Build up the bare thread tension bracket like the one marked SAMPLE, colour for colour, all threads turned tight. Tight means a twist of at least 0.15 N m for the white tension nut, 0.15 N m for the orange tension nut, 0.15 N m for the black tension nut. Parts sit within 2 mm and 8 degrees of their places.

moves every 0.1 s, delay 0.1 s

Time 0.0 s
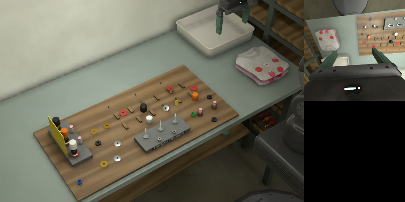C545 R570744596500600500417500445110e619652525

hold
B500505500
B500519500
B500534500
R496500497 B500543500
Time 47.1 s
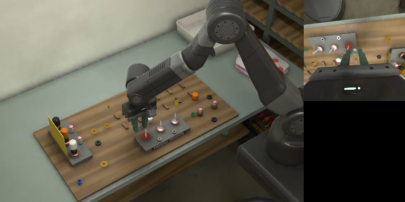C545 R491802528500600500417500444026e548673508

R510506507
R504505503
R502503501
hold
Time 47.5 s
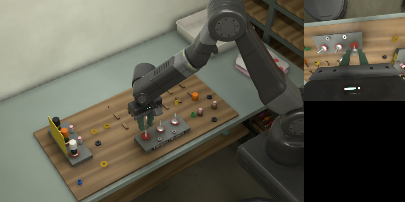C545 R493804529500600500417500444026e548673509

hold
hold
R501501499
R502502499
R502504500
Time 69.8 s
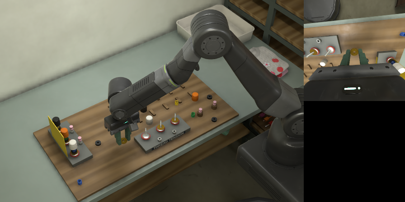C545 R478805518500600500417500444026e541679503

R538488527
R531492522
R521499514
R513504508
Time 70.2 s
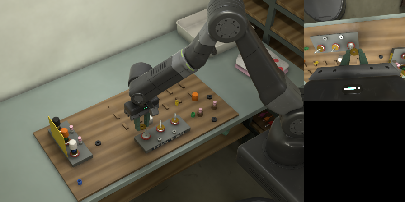C545 R492802528500600500417500444026e549673508

R506505504
R502503501
R501501500
hold
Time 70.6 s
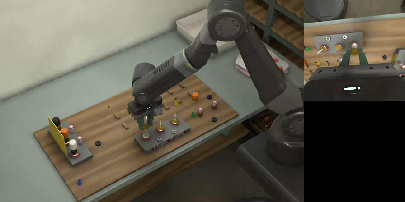C545 R493803529500600500417500444026e548673509

hold
R501501500
R501503500
R501504500
R501506500
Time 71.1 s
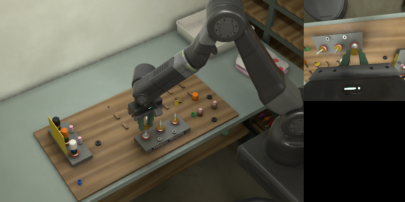C545 R493805529500600500417500444026e547674509

R501512500
R501516500
R501517500
R501515499
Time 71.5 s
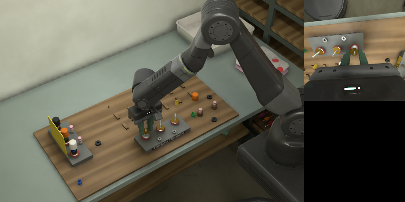C545 R493811529500600500417500444026e543677509

R501510499
R501505500500500500510
R501501500500500500509
hold
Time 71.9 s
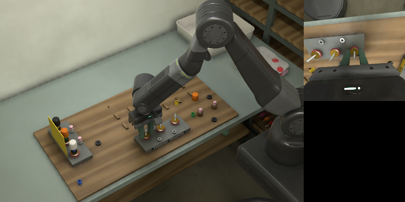C545 R493814529500600500417500444035e541679509

R501499500
hold
hold
R501488500
R499476500
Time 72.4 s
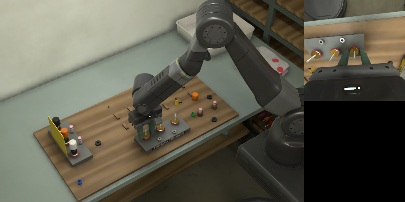C545 R493813529500600500417500444035e542678509

R492466500
R483463499
R471469498
R461479497
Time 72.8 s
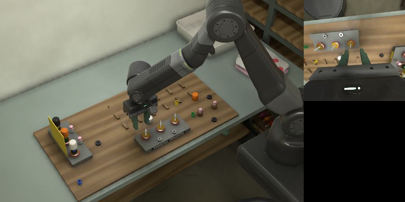C545 R483797528500600500417500444035e547674508

R455491497
R454499498
R455506498
R457512497
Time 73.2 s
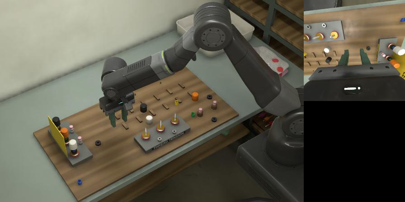C545 R462798527501600500417501444035e536683508

R461521497
R467528498
R479530499
R489528499
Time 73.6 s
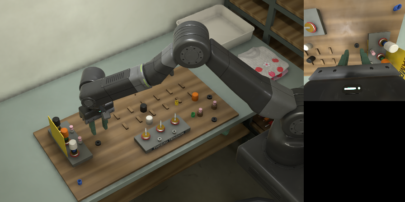C545 R450809526501600500417501444035e524698507

R496521500
R500515500
R501508500
R501503500
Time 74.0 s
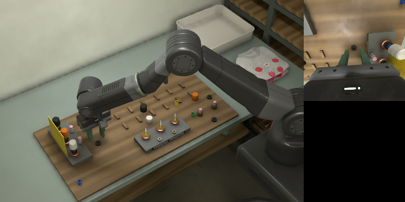C545 R449816526501600500417500444035e521703507

hold
hold
hold
R502505499
R503511499
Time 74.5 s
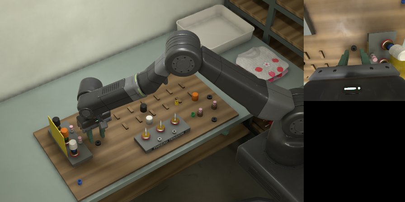C545 R449817526500600500417500444035e521703507

R503512500
R502510500
R501506500
R501503500
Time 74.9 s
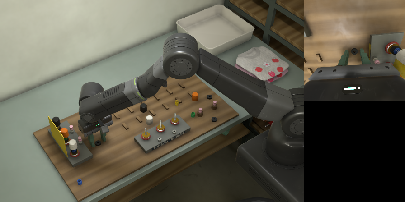C545 R449822526500600500417500444035e519706507

hold
hold
R501499499500500501481
hold
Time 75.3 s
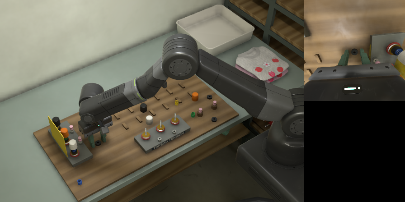C545 R449823526500600500417500444035e519706508

hold
hold
hold
hold
hold
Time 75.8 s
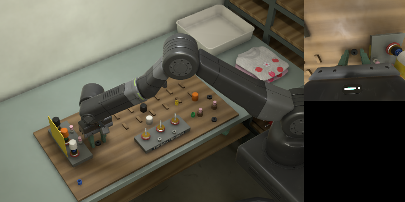C545 R449823526500600500417500444020e519705507

hold
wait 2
R504487500
R510474501
R524468502
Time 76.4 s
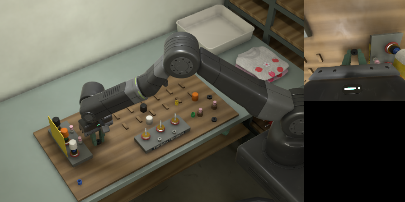C545 R452816527499600500417500444020e522701508

R538469502
R547473502
R551479502500500499500
R552484503
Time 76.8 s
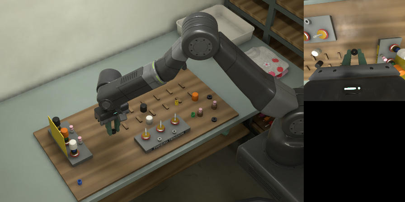C545 R472805528499600500417500444020e535684508

R551486503
R545488502
R537492502
R525499501
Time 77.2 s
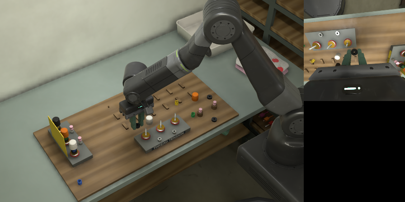C545 R489801529500600500417500444020e547674509

R515505501
R507505500
R503503500
hold
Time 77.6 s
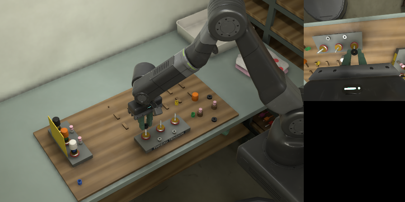C545 R493803529500600500417500444020e548673509

hold
hold
R501501500
R501502500
R501504500
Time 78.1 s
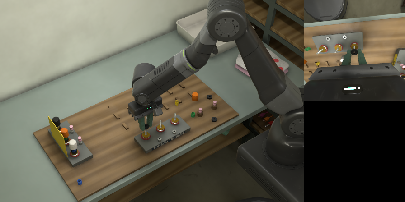C545 R493804529500600500417500444020e548673509

R501507500
R501511500
R501515500
R501515500
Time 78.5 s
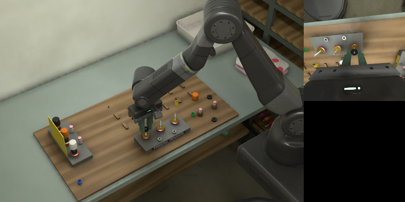C545 R493810529500600500417500444020e544676509

R501513500
R501508500
R501505500500500500510
R501502500500500500509
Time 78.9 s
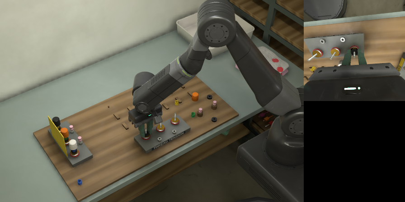C545 R493813529500600500417500444020e542678509

hold
hold
hold
hold
R501487500
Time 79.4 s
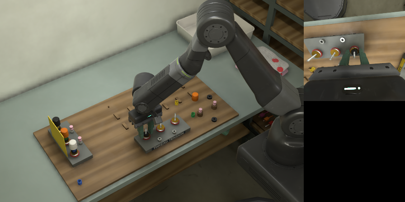C545 R493814529500600500417500444029e541679509

R503474501
R512467504
R523468508500500500504
R536481514
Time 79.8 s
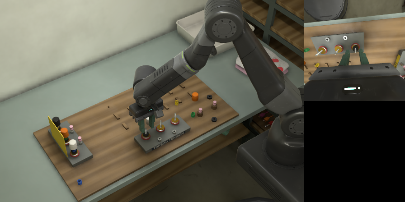C545 R496803530500600500417500444029e552670510

R545497518
R547507519
R547509519
R548510519
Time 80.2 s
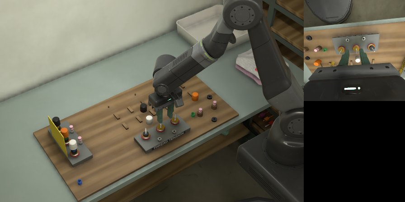C545 R517802539500600500417500444033e560666514

R548510518
R548510518
R548511519
R547511519
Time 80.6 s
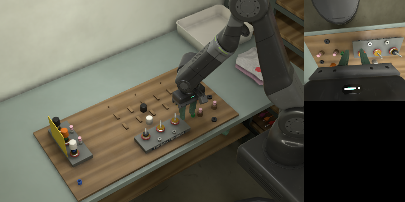C545 R535807546500600500417500444033e565664521

R546510518
R540511515
R531513512
R518513507
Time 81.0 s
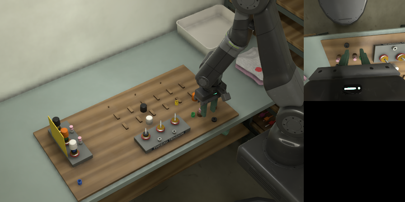C545 R555813554500600500417500444033e566665530

R509511504
R504508501
R501504500
hold
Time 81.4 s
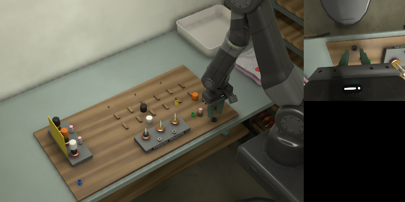C545 R557816555500600500417500444033e563668533

hold
hold
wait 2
R500501500
hold
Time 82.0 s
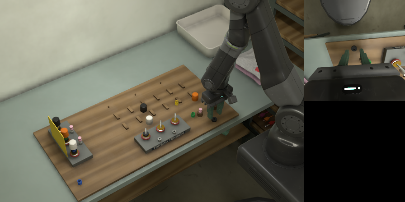C545 R557816555500600500417500444033e563668533

hold
R501499499
hold
R501501500
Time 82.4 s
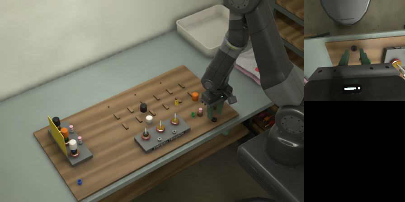C545 R557817555500600500417500444033e563668533

R501506500
R502511500
R502512500
R501510500
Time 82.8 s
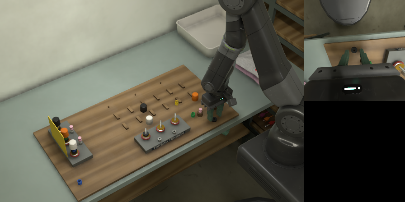C545 R557821555500600500417500444033e559672536

R501506500
R501503499
R501501499
hold
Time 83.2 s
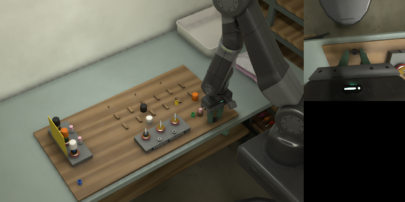C545 R557823555500600500417500444033e557673537

hold
R500500500500500500483
hold
hold
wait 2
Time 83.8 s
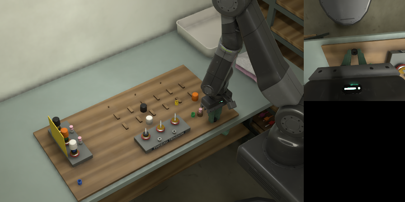C545 R557823555500600500417500444019e556673537

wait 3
R499487499
R496474498
R485465494
R472463490
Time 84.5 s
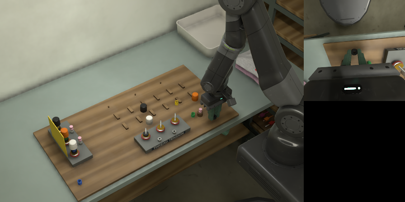C545 R554813554500600500417500444019e565666530

R460470486
R454479484
R451487484
R449491484
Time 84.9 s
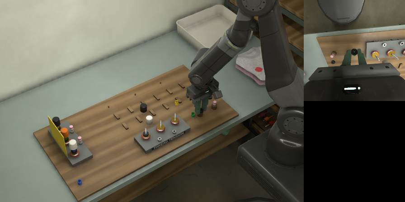C545 R537803549501600500417501444019e567663519

R449494483
R451495483
R457497486
R465499489
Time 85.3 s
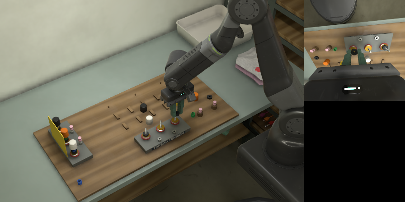C545 R515801541501600500417501444019e559666515

R478503492
R488506496
R495506499
R499503500
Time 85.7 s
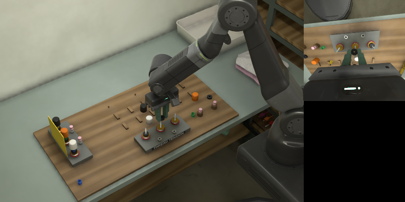C545 R506803538501600500417501444019e554669514

hold
R502500500
hold
hold
R501501500
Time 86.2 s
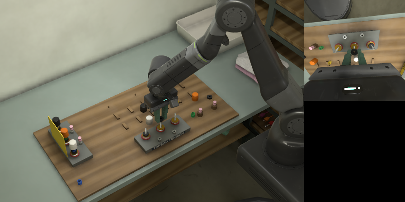C545 R506804538500600500417500444019e554669514

R501502500
R501504500
R501506500
R501511500
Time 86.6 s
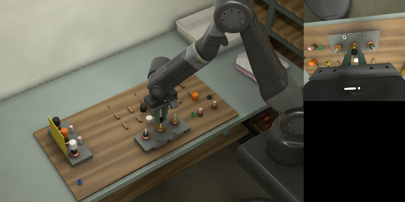C545 R506806538501600500417500444019e552671514

R501515500
R501515500
R502513500
R501509500
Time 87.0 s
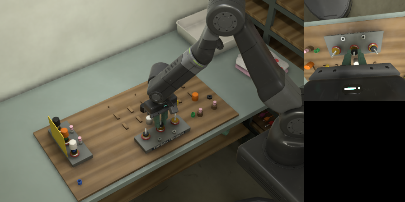C545 R506812538501600500417500444019e548674515

R501505500500500501510
hold
hold
R501500500
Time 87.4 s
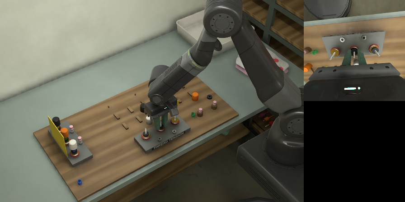C545 R506814538500600500417500444029e547675515

hold
hold
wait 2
R501487500
R502475501
